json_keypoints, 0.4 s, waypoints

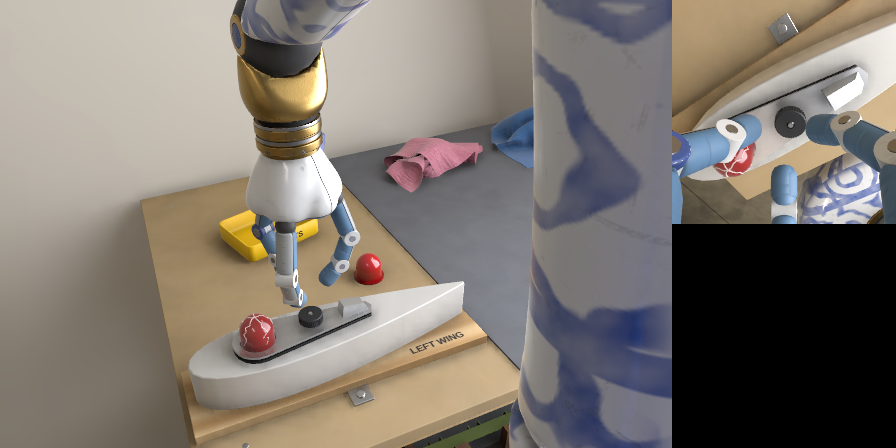R 400 44 964, 0 0 -100, -89 -46 0, 33, tips 0 -25 147, 21 12 146, -21 12 146. Base. Camera -39 167 1306, 80 -30 -52, -38 -92 -5
{"arm": {"points": [400.0, 43.5, 1084.1, 423.7, 55.8, 964.1, 376.4, 31.3, 964.1], "thumb": [0.0, -24.8, 146.8], "index": [21.3, 12.1, 146.3], "middle": [-21.3, 12.3, 146.2]}, "base": [0.0, 0.0, 0.000]}

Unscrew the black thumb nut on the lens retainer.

{"arm": {"points": [395.6, 42.7, 1070.6, 420.4, 54.0, 950.7, 371.1, 31.6, 950.6], "thumb": [0.0, -24.8, 146.9], "index": [21.8, 13.0, 146.4], "middle": [-21.8, 12.8, 146.4]}, "base": [0.5, -0.8, 0.000]}
